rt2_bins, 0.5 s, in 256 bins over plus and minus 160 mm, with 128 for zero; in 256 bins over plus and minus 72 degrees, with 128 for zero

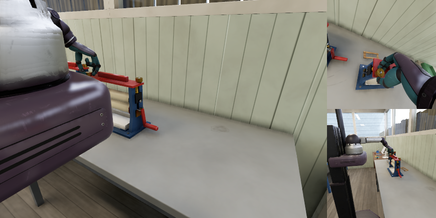R 478 424 228, 0 0 -100, 92 -39 0, 22, tips 11 28 125, 24 66 126, 6 64 126, -10 41 61, -22 40 56. Base. Camera -15 -266 397, 79 47 -40, 52 -85 2

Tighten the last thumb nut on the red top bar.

0 128 128 129 128 128 128 149 129 118 129 128 136 128 128 138 128 128 128 130 129 128 130 128 128 128
